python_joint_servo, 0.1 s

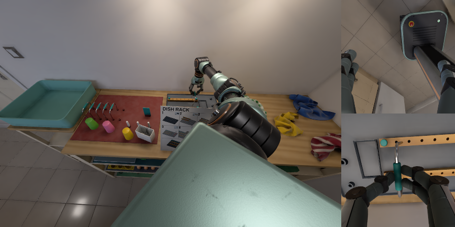R joints 20 61 50 57 -91 -72, 392 -707 1002, -2 5 -100, 80 60 1, 7, tips 0 -13 145, 12 11 147, -12 12 145. L joints -50 14 133 12 -85 90, 146 259 868, -5 -4 -100, -16 -99 4, 126, tips 0 75 145, 12 -74 147, -12 -74 147. Torso joints 846. Base. Head -50 51. Camera 100 -61 1602, 40 -48 -78, -77 -64 0
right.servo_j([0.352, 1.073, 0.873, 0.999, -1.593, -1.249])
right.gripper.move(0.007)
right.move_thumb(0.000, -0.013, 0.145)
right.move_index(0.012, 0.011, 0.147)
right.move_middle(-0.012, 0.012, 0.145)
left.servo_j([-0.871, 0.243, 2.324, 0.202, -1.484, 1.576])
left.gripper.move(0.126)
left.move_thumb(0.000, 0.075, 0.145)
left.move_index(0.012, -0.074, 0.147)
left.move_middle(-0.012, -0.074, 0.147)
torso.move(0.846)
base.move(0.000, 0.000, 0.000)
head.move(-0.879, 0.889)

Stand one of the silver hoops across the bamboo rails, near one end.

right.servo_j([0.364, 1.063, 0.871, 0.967, -1.606, -1.243])
right.gripper.move(0.000)
right.move_thumb(0.000, -0.003, 0.141)
right.move_index(0.012, 0.002, 0.144)
right.move_middle(-0.012, 0.004, 0.143)
head.move(-0.878, 0.889)
